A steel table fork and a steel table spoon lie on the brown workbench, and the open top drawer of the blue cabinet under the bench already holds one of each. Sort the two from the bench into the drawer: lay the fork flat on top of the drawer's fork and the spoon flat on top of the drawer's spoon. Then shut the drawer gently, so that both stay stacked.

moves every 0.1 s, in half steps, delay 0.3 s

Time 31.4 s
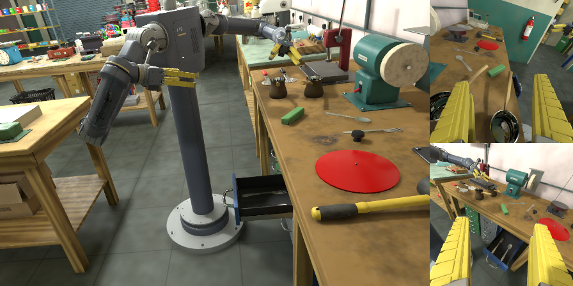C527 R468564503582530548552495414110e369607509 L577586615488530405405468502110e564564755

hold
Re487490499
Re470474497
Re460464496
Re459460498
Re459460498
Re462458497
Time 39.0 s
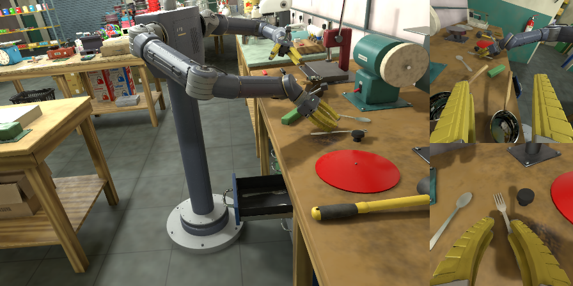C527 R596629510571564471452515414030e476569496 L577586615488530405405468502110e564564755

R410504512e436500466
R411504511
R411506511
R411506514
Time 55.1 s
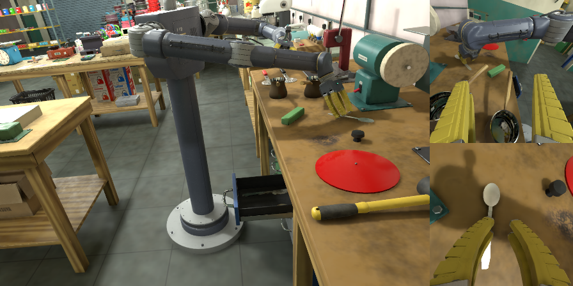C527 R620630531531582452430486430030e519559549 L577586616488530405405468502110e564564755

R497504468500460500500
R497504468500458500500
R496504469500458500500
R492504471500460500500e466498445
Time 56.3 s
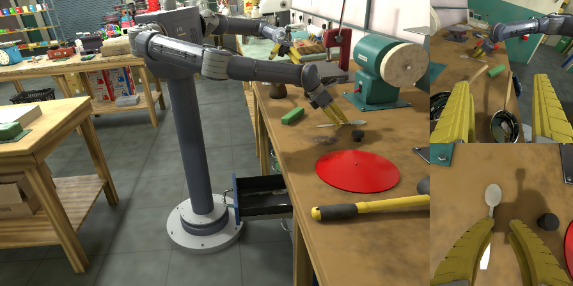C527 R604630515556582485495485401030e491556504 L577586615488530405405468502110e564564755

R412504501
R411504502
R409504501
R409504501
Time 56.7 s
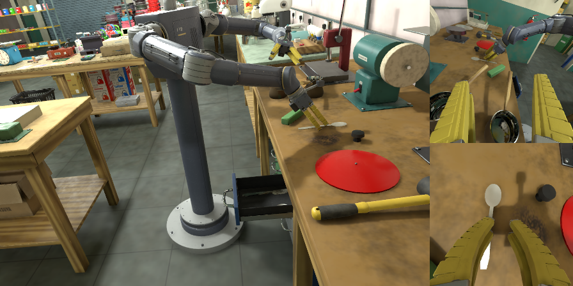C527 R585630516556581485495485401030e476555492 L577586615488530405405468502110e564564755

R412504501
R412506501
R418506501
R425508502
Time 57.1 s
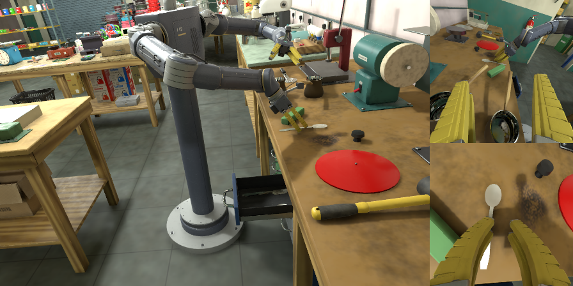C527 R568630516556581485495486401030e465555486 L577586615488530405405468502110e564564755

R443508500
R462506500
R480504501
R492502500
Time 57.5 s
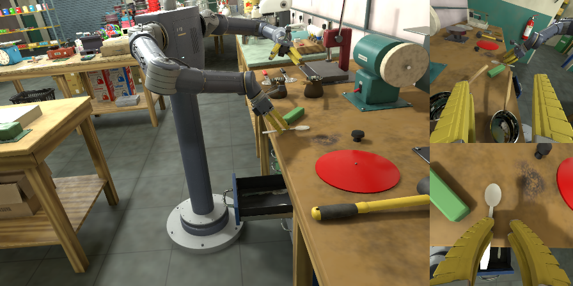C527 R550631517556582486495486401030e449555479 L577586615488530405405468502110e564564755

R494488500
R492474503499500504500
R476476511506500517500
R463488520514500532500
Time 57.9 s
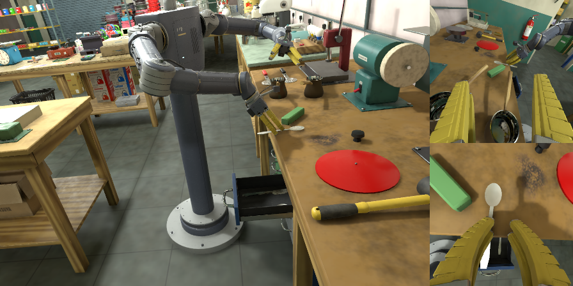C527 R547630517556582486495486401030e447554479 L577586615488530405405468502110e564564755

R458496522517500540500
R461498522516500539500
R465500517513500531500
R472500515511500521500
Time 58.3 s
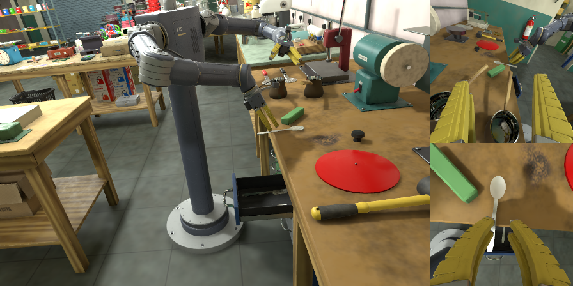C527 R540627520539592493497493400030e450545479 L577586615488530405405468502110e564564755

R483500509505500513500
hold
hold
hold
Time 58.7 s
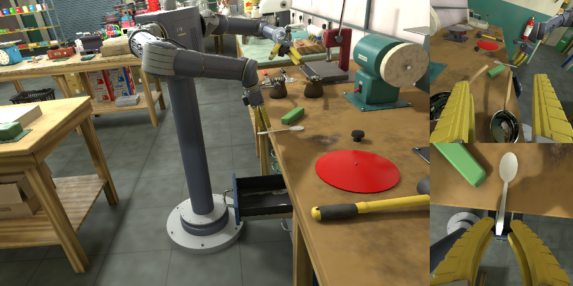C527 R534627523523597499498500400030e453540479 L577586615488530405405468502110e564564755

R497516503500504500500e503504500
R495532506500506500500e504514501
R493540505500504500500e504524501
R494538503500504500500e501524501
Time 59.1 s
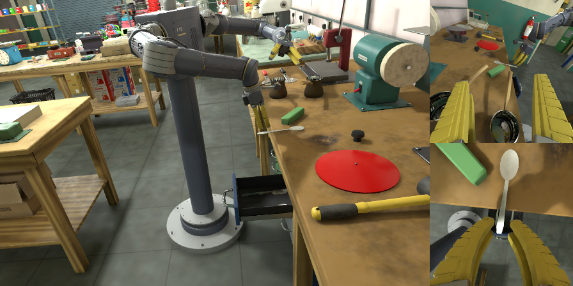C527 R534628524523597499497500400030e453540480 L577586615488530405405468502110e564564755

R497530503
R499520501
R500510500
R500504500
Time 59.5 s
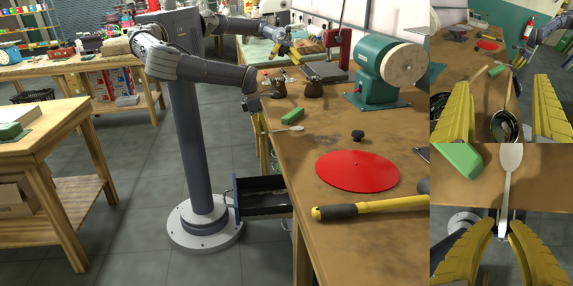C527 R533635524522597499494500400030e454544480 L577586615488530405405468502110e564564755

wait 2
R499500499500500500470
hold
R500500500
hold
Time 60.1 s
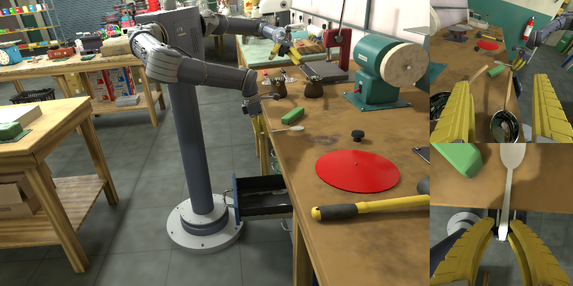C527 R533637525522597498494500400030e454546480 L577586615488530405405468502110e564564755

hold
hold
hold
hold
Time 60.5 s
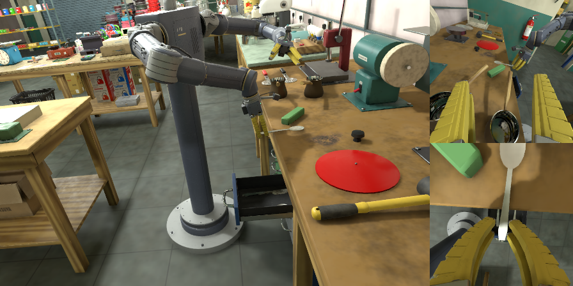C527 R533637524522597498494500400015e454546480 L577586615488530405405468502110e564564755

hold
hold
R490486499
R476470500
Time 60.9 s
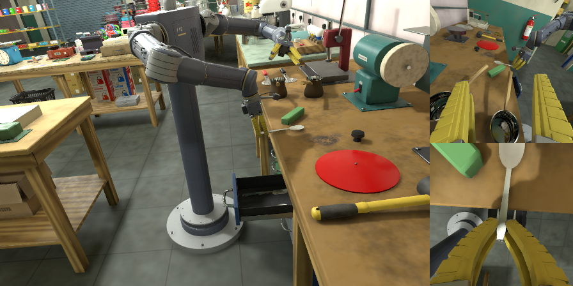C527 R533637524523597498494500400011e454546480 L577586615488530405405468502110e564564755

R456454498
R436448496
R409464493
R393490492
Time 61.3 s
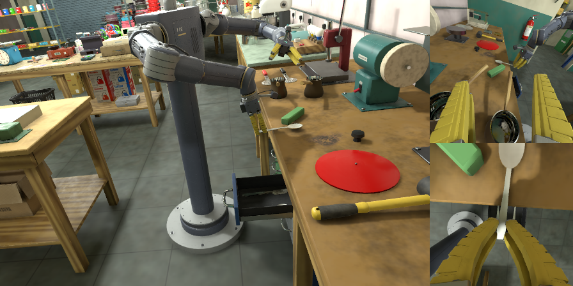C527 R529633524523597498494500400011e449542478 L577586615488530405405468502110e564564755

R398530487
R414564484
R447592481502498504500
R476608478500498506500
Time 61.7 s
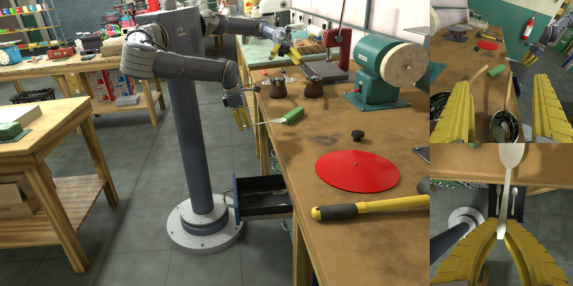C527 R512626523523597498494500400011e434539475 L577586615488530405405468502110e564564755

R493616478499498504500
R499618480500498503500
R505616480500498503500
R512614478500498503500
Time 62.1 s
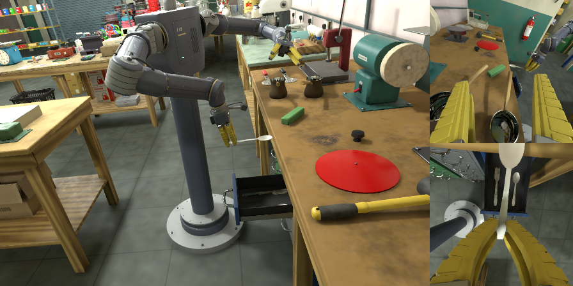C527 R500648518520598499495500400011e425554475 L578586615488530405405468502110e564564755

R527608479499498501500
R543600480499498501500e560552523
R555576485
R557548488
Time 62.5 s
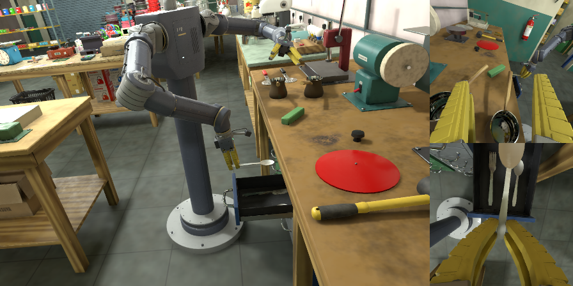C527 R501674514516599500497501400011e432568478 L577586615488530405405468502110e564564755

R545526492
R531512496
R517504499
hold
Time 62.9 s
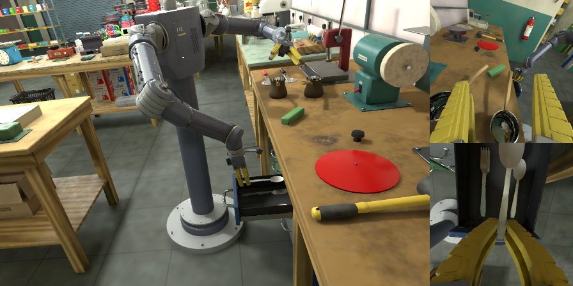C527 R512689511515599500498500400011e444575483 L577586615488530405405468502110e564564755

hold
hold
R498514490
R495532482
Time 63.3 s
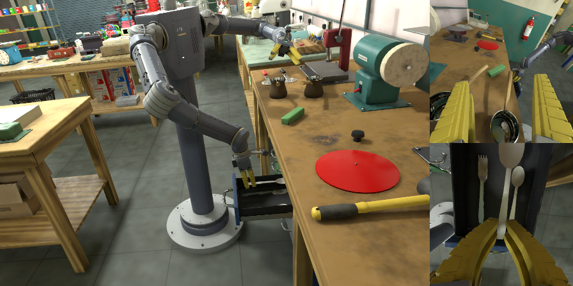C527 R515690510516599500497500400011e446575483 L577586615488530405405468502110e564564755

R493550475
R493560469500498497500
R494566468
R494564471499498499500
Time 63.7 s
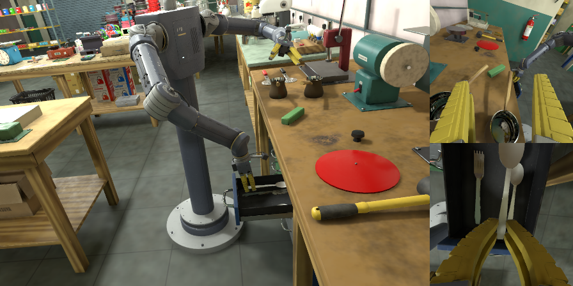C527 R514696507516599500498500400011e446579485 L577586615488530405405468502110e564564755

R496556480
R497548492
R500532497
R500520500
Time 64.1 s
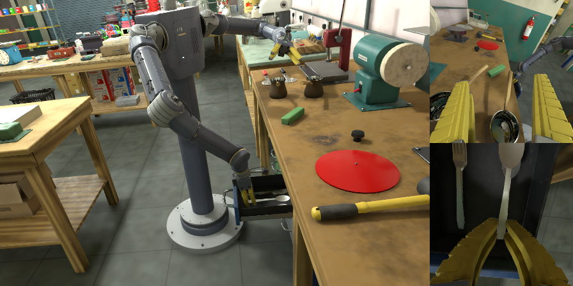C527 R513710501516599500499500400011e447587489 L577586615488530405405468502110e564564755

R500516500
R500514500
R500508500
hold
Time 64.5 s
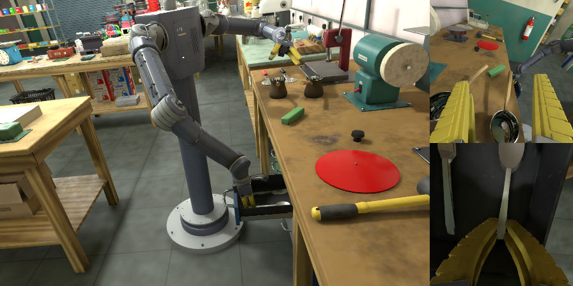C527 R513716501516599500499500400011e448591491 L577586615488530405405468502110e564564755

hold
R500502500
R500504500
hold
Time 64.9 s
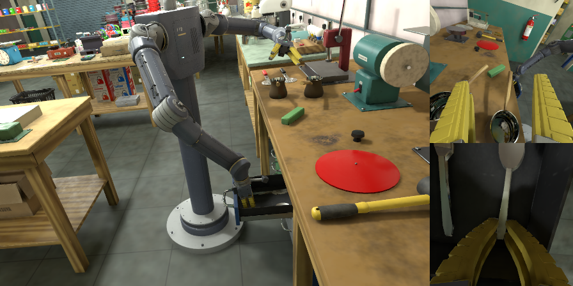C527 R513717501517599500499500400011e449592492 L577586615488530405405468502110e564564755

hold
R500502500500500500522
hold
hold
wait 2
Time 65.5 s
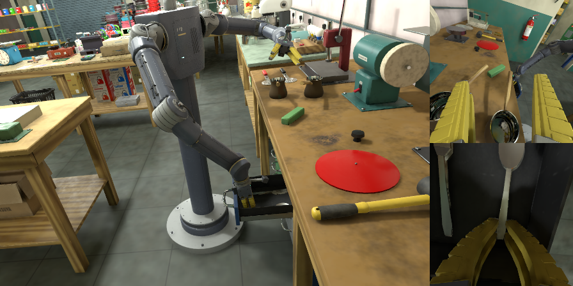C527 R513717501517599500499500400011e449592492 L577586615488530405405468502110e564564755

R500502500
hold
hold
hold
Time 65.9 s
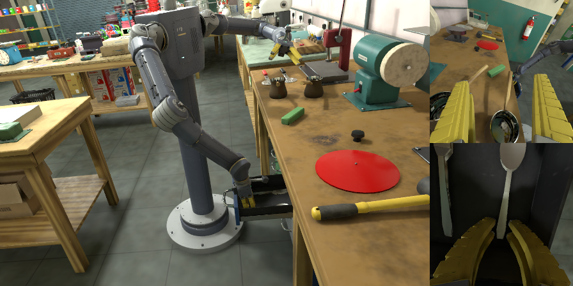C527 R513717501517599500499500400028e449592492 L577586615488530405405468502110e564564755

hold
R500490500
R500476500
R501456499
R499440501
R492416500
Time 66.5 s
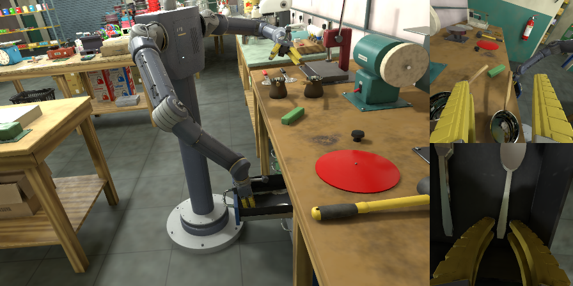C527 R513716501517599500499500400029e448592492 L577586615488530405405468502110e564564755

R479404502501500499500
R454418506501500484500
R430446512500500470500
R428480516501502463500
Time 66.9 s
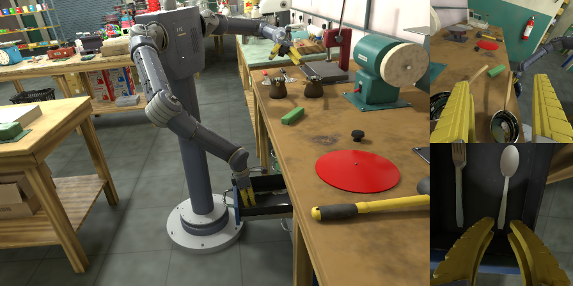C527 R512700501517598499499500400030e441579483 L577586615488530405405468502110e564564755

R441506520501502460500
R446522521500500462500
R446530521500500467500e398548531
R451536523500500470500e418546533
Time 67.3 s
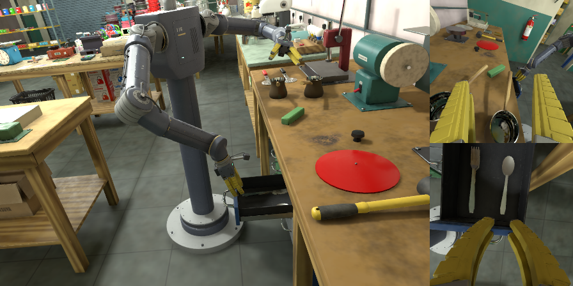C527 R499690504538592499498500400030e413580481 L577586615488530405405468502110e564564755

R453540525500500473500e424550539
R449544526500500476500e428552546
R449550526499500480500e433554550
R454548526499500483500e437556554
